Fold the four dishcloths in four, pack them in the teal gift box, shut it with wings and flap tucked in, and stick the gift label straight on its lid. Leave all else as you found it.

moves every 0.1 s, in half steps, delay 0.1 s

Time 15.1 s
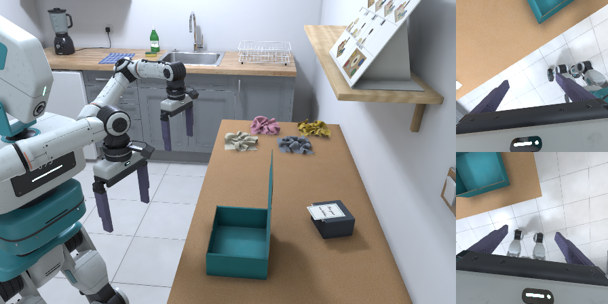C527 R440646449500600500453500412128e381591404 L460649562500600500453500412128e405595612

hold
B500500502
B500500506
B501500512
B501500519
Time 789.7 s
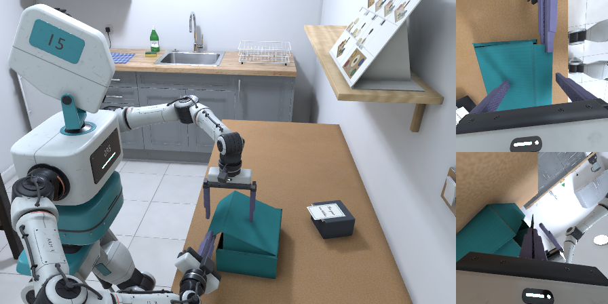C527 R493685477518499598432427512002e424648380 L507683492500600500400500509127e471614558

R497498493496498488500 L500502500
R498498492495496485500
R498498492496496483500
R498496492497496482500
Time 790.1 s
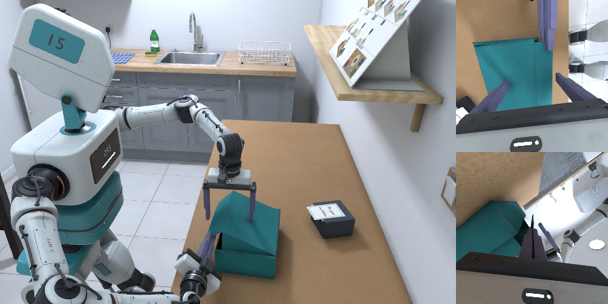C527 R493685476517500599427433513002e424647380 L507683492500600500400500509127e471614558

R498496492497496482500
R499496490497494482500 L500502500
R498496492497494482500 L500504500
R498496492497496482500
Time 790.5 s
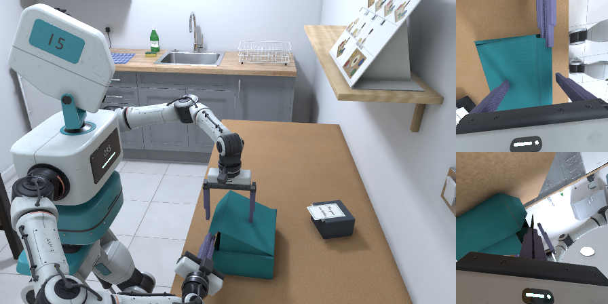C527 R493685474513500599418443511002e424648380 L507683492500600500400500509127e471614558

R500496493499496483500 L499504502
R500496493499496483500
R500496493499496483500 L499504502
R500494493498496485500 L500504500
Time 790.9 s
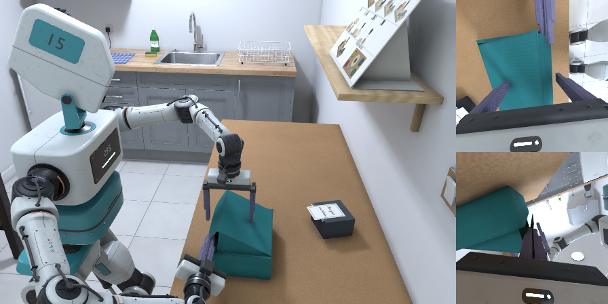C527 R493684472511500599412454510002e424648381 L507683492500600500400500509127e471614558

R500494496499498490500 L500504500
R501496498500498493500
hold
hold
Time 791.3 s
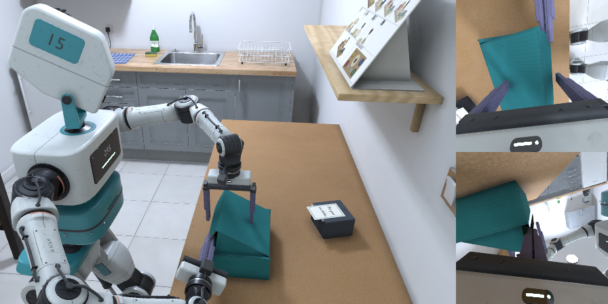C527 R493683471509500600409460508002e424648381 L507684492501600500400501509127e471614558

hold
L499502502499500502496
hold
hold
R500500500
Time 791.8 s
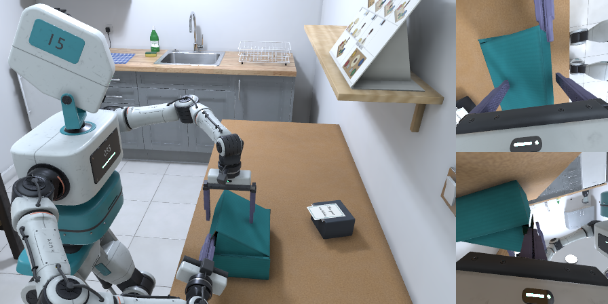C527 R493683471509500600408461508002e425648381 L508684492501600499400501509124e471614559

L498504499502500501494
L501502498
L501502498501500503495
L503502499
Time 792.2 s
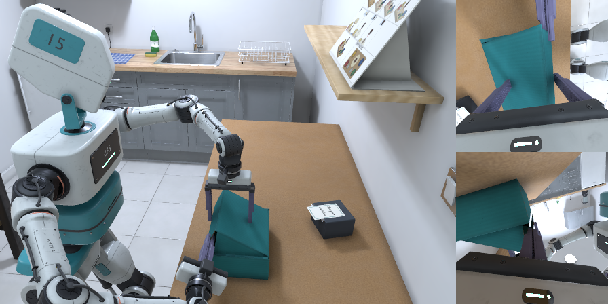C527 R493683471509500600408461508002e425649381 L508684492501600500400501509118e471614558

L503504499
L506504499
hold
hold
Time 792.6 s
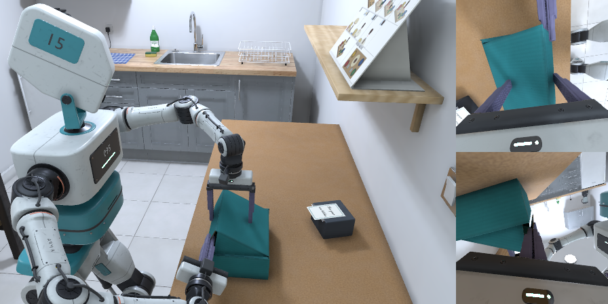C527 R493683471509500600408461508002e425649381 L508684492500600500400500509114e471615557

L503504499
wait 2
R497500501500500500511
hold
R500500500
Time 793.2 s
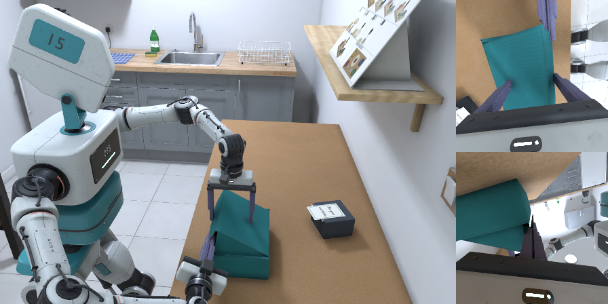C527 R493683471509500600408461508002e425649381 L509684492500600500400500509114e471615557

hold
hold
hold
R499502494
R497500489
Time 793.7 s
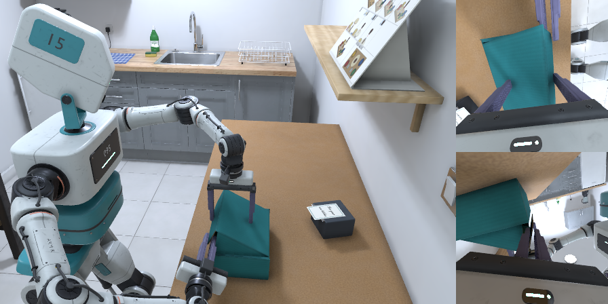C527 R493683471509500600408461508013e425649381 L509684492500600500400500509114e471615557

R495500478
R493500465
R495500455
R495500450
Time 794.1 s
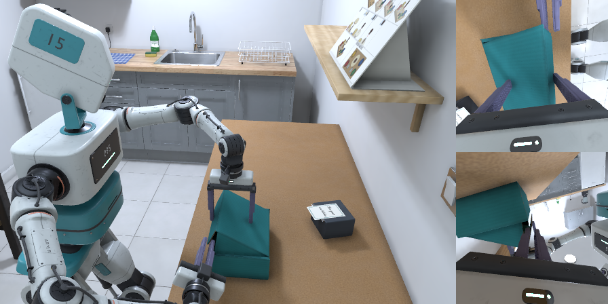C527 R491683465509500600408461508013e422648380 L509684492500600500400500509114e471615557

R495500455500500500540
R494500464500500500540
R493500472500500500540
R493500481500500500540
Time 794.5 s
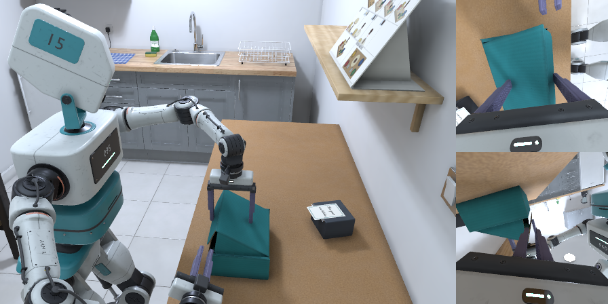C527 R490683456509500600408461508030e419647378 L509684492500600500400500509114e471615557

R496500488500500500540
R498500496500500500540
R500500500500500500540
R500500500500500500540
